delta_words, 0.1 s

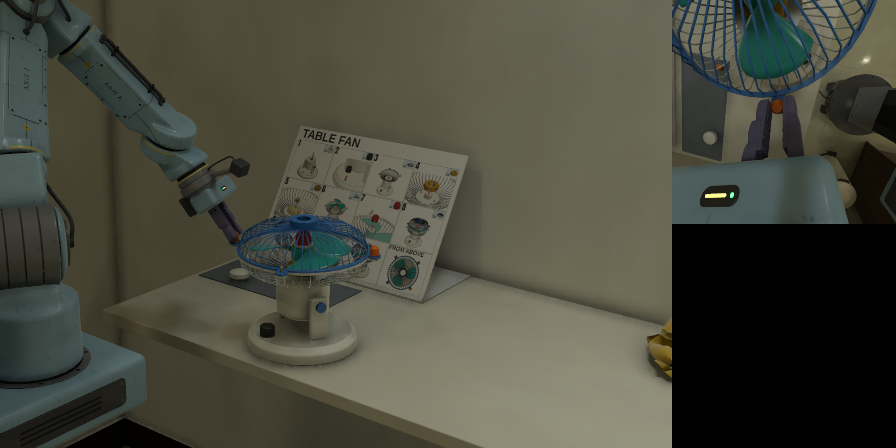R -168 542 1649, 56 82 -15, -25 -1 -97, 14. Camera 735, 1 30 95, 100 -2 0

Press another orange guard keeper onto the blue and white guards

R near 2 tipaway 0 open 11
